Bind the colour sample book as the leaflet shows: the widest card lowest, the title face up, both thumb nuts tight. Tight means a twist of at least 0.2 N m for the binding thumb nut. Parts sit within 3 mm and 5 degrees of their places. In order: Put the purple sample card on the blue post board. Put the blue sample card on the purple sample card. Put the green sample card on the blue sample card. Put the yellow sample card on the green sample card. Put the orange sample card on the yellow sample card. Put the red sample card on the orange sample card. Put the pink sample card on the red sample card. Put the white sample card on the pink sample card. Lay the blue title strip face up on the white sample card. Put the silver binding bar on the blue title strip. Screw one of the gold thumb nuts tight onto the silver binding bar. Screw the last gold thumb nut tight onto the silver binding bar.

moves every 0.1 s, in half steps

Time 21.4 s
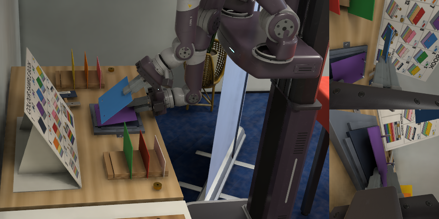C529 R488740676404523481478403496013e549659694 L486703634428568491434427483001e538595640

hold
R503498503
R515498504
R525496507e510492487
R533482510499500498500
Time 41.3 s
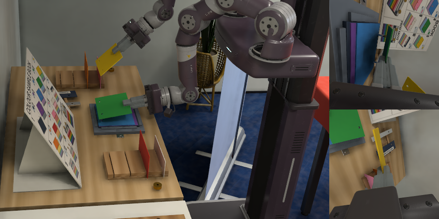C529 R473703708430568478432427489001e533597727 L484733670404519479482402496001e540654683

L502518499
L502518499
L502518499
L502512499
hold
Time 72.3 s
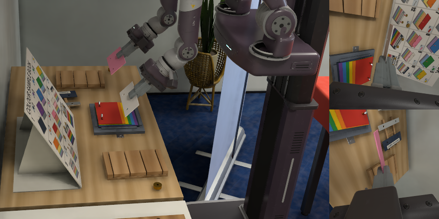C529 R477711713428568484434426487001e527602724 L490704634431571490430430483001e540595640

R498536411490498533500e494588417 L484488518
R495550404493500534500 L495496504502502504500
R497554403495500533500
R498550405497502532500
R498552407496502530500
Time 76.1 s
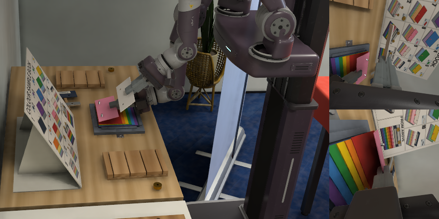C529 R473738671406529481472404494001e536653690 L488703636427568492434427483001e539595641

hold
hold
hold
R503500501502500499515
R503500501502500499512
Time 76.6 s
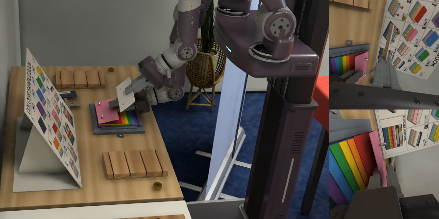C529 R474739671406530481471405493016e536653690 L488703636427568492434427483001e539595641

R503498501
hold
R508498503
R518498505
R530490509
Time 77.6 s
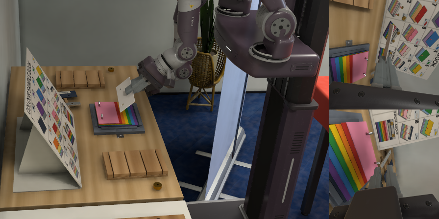C529 R480725681411540479460408492013e536636693 L488703636427568492434427483001e539596642

R476434578501498473500 L493512518497498508500
R474436581503498472500 L484526533495498513500
R476436580503498472500 L473540547492498521500
R478434580503498472500 L466552561491498528500
R481442572502498475500 L463558569490496533500
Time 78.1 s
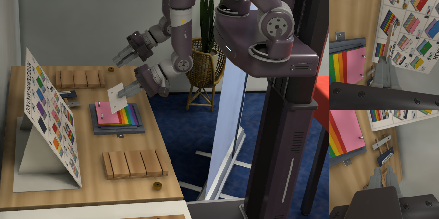C529 R474708702425562478439422489013e528605716 L480714648416553486449415486001e531612653

R485454555502498479500 L463558571488496533500
R491470534502500486500 L465560570488496533500
R496486515 L466558567490498533500
L472550560492498527500
L479538546494498520500
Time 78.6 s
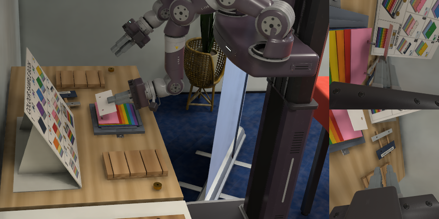C529 R472703708431569479432428488013e529596725 L471729666406526479474404493001e531644674

L489524529495498513500
L499510513
L502500504501502502500
hold
hold
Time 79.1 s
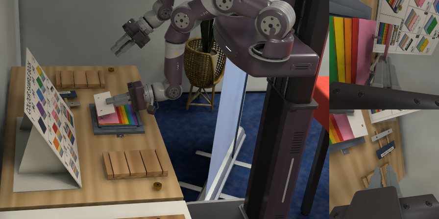C529 R472703708430569479432428488013e529596725 L469732668405522479479402494001e533651677

hold
hold
R504496498 L503498497
hold
R504498498
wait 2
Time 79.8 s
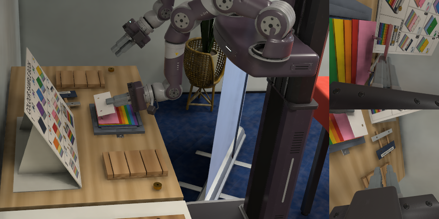C529 R473703708430569479432428488013e529595725 L470732668405522479479402494001e532651677

L503504503
L506512504
L505512502498502501500
L503508501
L504504500
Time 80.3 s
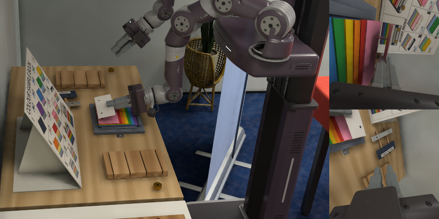C529 R473703708430569479432428488013e529595725 L470734669405522480479402495001e533654677

L507500501
L507500501
L506500499
L507502501
L509502500501500497500
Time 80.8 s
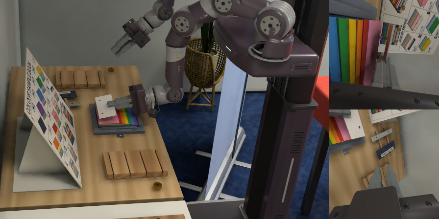C529 R473703708430569479432428488013e529595725 L471735669404521479479402495001e534654678

L506504499500500496500
L504508498501500493500
L502510499502500490500
L501514497502502486500
hold
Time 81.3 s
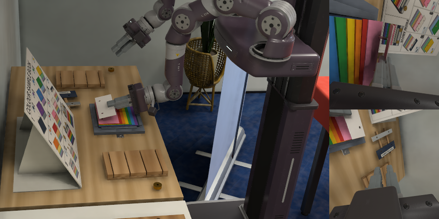C529 R473703708430568479432427488013e529596725 L470735669406526480475403495001e533652678

L501514497
hold
hold
hold
hold
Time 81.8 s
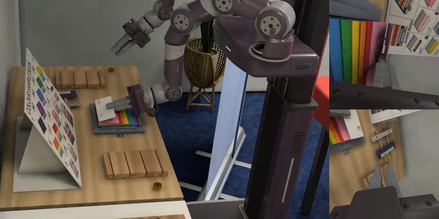C529 R473703708430569479432427488013e529595725 L470737669406529480472404494001e533652677

hold
L502498499500498500514
L502498499500498500512
hold
hold
L509498500
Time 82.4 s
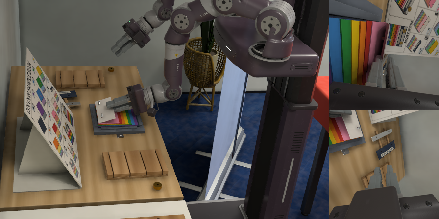C529 R473703708430569479432427488013e529595725 L470737669406529480472404494013e533652677

L521498504
L531490506
L537474504502500499500
L537456490502500495500
L530438469503502488500
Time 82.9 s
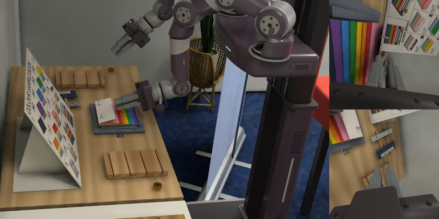C529 R473703708430569479432428488013e529595725 L477733669407530480471405493013e534645680

L524432446506502480500
L521432428510502474500
R501500497497504499522 L521436419511502471500
R499502498492510492500 L521436414509502472500
R496508500484522483540e500498500 L524438415509502472500e511388395
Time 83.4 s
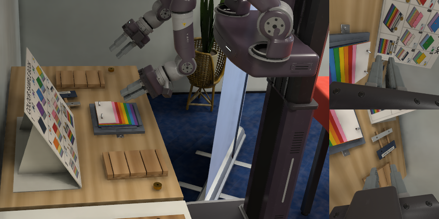C529 R472703708431570479430429493035e529596725 L484714650417554486448416487013e532614658

R489518500475536472534 L526442421511500471500
R485524500467548464522 L533456426510498469500
R483528501467556460500 L543474433507494466500
R481526502476552460500 L550490441507488466500
R481528502486542463500 L556502449507484466500
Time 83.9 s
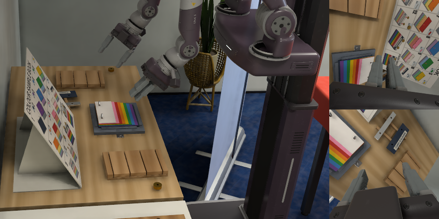C529 R468710708449585486419459543075e524597724 L495704631436576489427436478013e540592639

R481530502493530464500 L560508452506484464500
R480530500500520465500 L560510454508484464500
R479528503502524464500 L559510455509482466500
R479528503502534464500 L559510455510480467500
R481528502500548465500 L559508456512480467500
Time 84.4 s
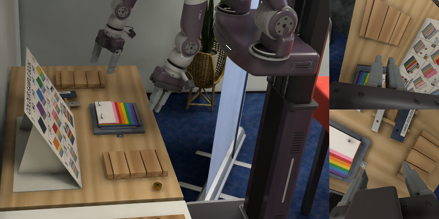C529 R461719708478597494426488566075e514607722 L510708618466593488416464460013e545586630

R483526501500562470500 L558508459512482468500
R487520501499564474500 L558508459512480468500
R492516501500552480500 L558506459513480470500
R495510502501534488500 L551504462513482475500
R498502501500514496500 L541502469511486480500
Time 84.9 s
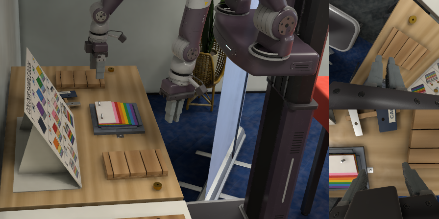C529 R458725708500600500466500594075e507619721 L525710608493600497418493443013e548586620

L527502482507490486500
L512500493
L504498500
hold
hold
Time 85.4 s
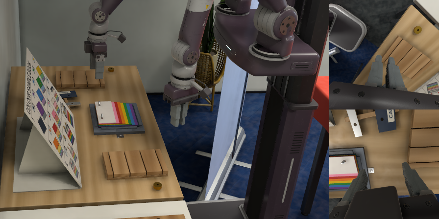C529 R457725708500600500466500594075e507619721 L528710605499600500420499439013e548587617

hold
hold
hold
hold
B504500500
B514500499
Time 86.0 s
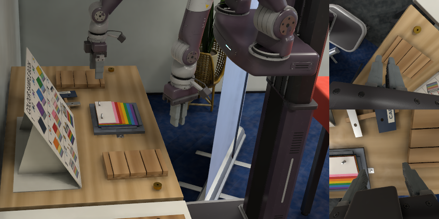C529 R457724708500600500466500594075e506619721 L527710605499600500420499440013e548587617

B527500499
L494502501499500498500 B539500499
B546500498
B548500498
B545499498
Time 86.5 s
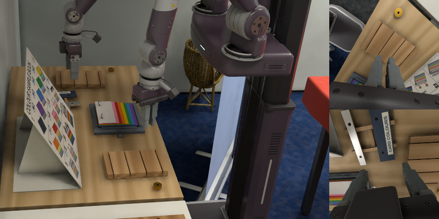C529 R433725703500600500467500594075e485619717 L503711601500600500420500440013e526587613

L505496502 B536499499
B523500499
B509500500
hold
hold
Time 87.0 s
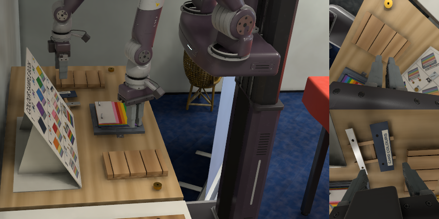C529 R426724702500600500467500594075e475618715 L496710599500600499420499440013e516587611

hold
hold
hold
hold
hold
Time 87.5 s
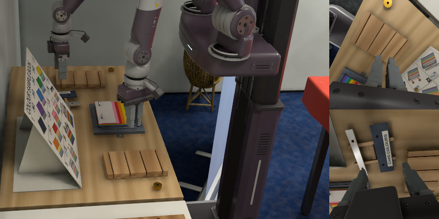C529 R426725702500600500467500594075e475619715 L495710599500600500420500440013e516587611

hold
hold
R496522500500500500497
R488546499500500500493
R484568498
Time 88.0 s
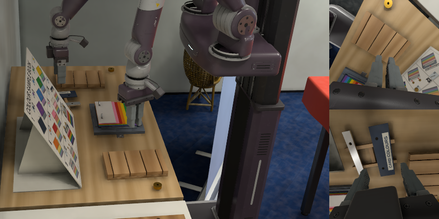C529 R424732702500600500467500594068e474624715 L496710599500600500420500440013e516587611

R484578498
R489572500
R494556501
R497536499
R500522500499500503497
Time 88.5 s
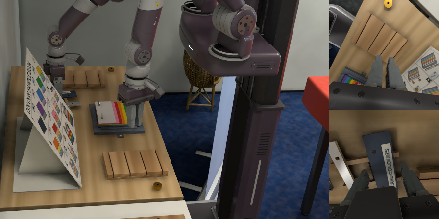C529 R422747702500600500467500594068e472643714 L496710599500600500420499440013e516587611

hold
hold
R503498501
R503500501500500500460
R503498501500500500460
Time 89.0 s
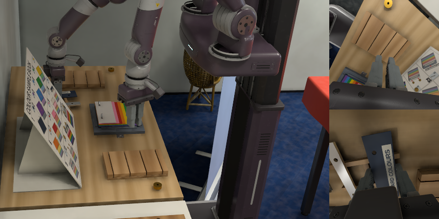C529 R422748702500600500467500594047e472644715 L496710599500600500420500440013e516587611

R501498502500500500490
R501498502500500500490
R503498501500500500490
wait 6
R501498502
hold
R502498504
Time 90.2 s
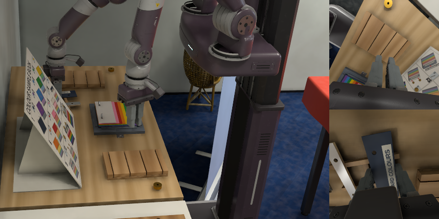C529 R421748702500600500467500594047e472644715 L496710599500600500420500440013e516587611

hold
hold
R503478501 L505502498500482500520
R504456498500502500500 L511506491500460500540
R512442493499510498500 L517512484500440500500
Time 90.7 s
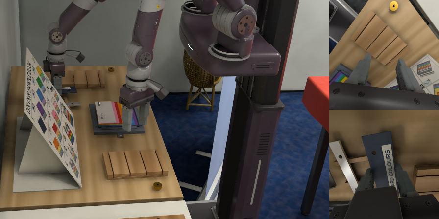C529 R422743702500600500469500595047e472639715 L497711598500600500434500425053e516588610

R525438482500522496500 L522518480500424500500
R548452466499542494500 L527522473500416500500
R571472449499562492500 L532526468500412500500
R585484441500574491500 L538534462498414501500
R592490436504580489500 L544540452498416501503
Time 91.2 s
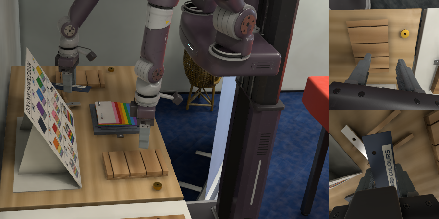C529 R438733689505600499520500598047e477624708 L505720588500600500509500400053e518594601

R595494432504582489500 L551546447500418500500
R595494432506580489500 L552546444499424498500
R594492435509578490500 L543538455499442498500
R596494436509578490500 L532528468498458501500
R593494437511576491500 L519514483498478501500
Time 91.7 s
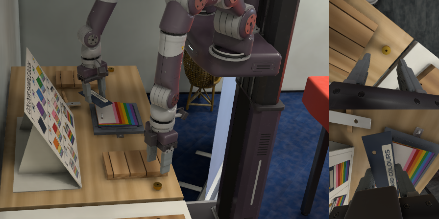C529 R463732671513599501581489557047e487617694 L516731576500600501562501421056e524604587

R590494441514572492500
R573494453510556493500
R555496465507542495500
R530498483505524496500
R511498495
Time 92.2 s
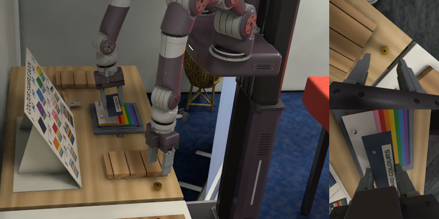C529 R478731661518598504596481520047e495616685 L516731575500600500562500421056e525605586

hold
hold
hold
hold
R490506511501500502500
R476516524
